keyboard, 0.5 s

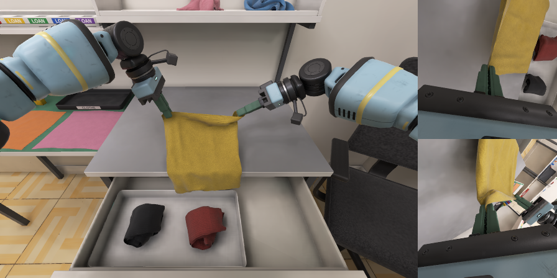R 101 293 449, -83 56 9, -45 -55 -70, 2. L -126 292 445, 34 94 3, 0 3 -100, 2. Base. Head 0 42. Camera 524, 0 67 74, 100 0 0

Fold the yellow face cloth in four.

R> a9 f24 w33 x2 L> a2 f3 w27 i5 q1 x2
